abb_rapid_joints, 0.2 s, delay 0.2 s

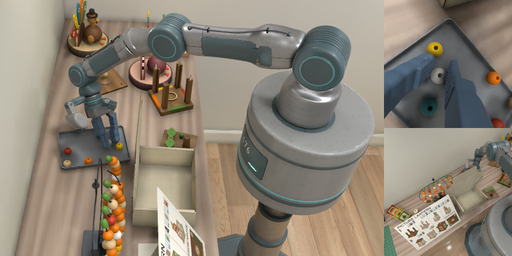R joints 43 96 40 17 76 9, 497 -339 24, -16 55 -82, 89 45 12, 23. Torso joints 426. Base. Camera 734 757 1218, -32 -64 -70, -93 35 10
MoveAbsJ [43.1,95.9,39.7,17.4,75.7,8.8], vmax, fine, tool0;
g_MoveTo 23.0;
Set_torso [425.6];
Set_base [0.0,0.0,0.0];

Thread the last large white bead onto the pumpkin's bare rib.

MoveAbsJ [42.7,89.3,48.0,17.6,73.9,9.3], vmax, fine, tool0;
g_MoveTo 0.2;
Set_base [0.1,0.1,0.0];
